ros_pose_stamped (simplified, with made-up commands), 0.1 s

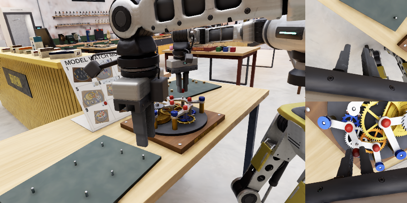R 395 -157 119, 0 0 -100, 93 36 0, 15. L 529 265 167, 0 0 -100, -40 -92 0, 24. Base. Camera 506 600 363, 1 -93 -36, -100 1 -7
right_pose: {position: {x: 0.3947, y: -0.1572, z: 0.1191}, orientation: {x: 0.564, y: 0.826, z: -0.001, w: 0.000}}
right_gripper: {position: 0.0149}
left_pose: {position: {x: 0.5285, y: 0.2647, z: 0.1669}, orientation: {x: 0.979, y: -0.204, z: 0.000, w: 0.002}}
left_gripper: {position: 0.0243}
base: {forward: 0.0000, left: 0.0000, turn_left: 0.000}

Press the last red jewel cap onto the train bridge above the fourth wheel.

right_pose: {position: {x: 0.3950, y: -0.1523, z: 0.1125}, orientation: {x: 0.564, y: 0.826, z: 0.002, w: 0.000}}
right_gripper: {position: 0.0000}
left_pose: {position: {x: 0.5282, y: 0.2643, z: 0.1671}, orientation: {x: 0.979, y: -0.204, z: 0.000, w: 0.001}}
